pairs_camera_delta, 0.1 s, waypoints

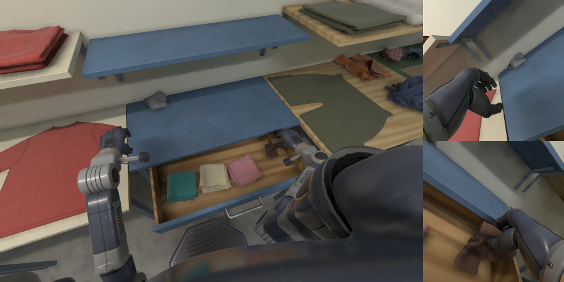R 331 -2 785, -13 12 98, -24 -97 9, 10, tips 16 34 124, 22 60 128, 5 58 127, -12 55 121, -27 49 109. L -317 5 598, -14 13 98, 26 96 -9, 41, tips 15 -19 125, 21 -74 125, 4 -75 125, -12 -75 122, -28 -77 110. Base. Head -18 56. Camera 1431, 0 -56 -83

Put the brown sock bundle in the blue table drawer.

R: position x=+0 y=-1 z=+6 rotation rx=+0.2 ry=+0.0 rz=+0.0 grip=-10 thumb thumb_x=+4 thumb_y=+38 thumb_z=-20 index index_x=-2 index_y=-29 index_z=-12 middle middle_x=+0 middle_y=-14 middle_z=-7 ring ring_x=+1 ring_y=-3 ring_z=-1 little little_x=+0 little_y=+0 little_z=+0 | L: position x=+0 y=+0 z=+0 rotation rx=-0.2 ry=+0.3 rz=+0.1 grip=+1 thumb thumb_x=+0 thumb_y=+1 thumb_z=+0 index index_x=+0 index_y=-1 index_z=+0 middle middle_x=+0 middle_y=+0 middle_z=+0 ring ring_x=+0 ring_y=+0 ring_z=+0 little little_x=+0 little_y=+0 little_z=+0 | base forward=+0 left=+0 turn_left=+0.0 | head pan=+0.1 tilt=-0.1
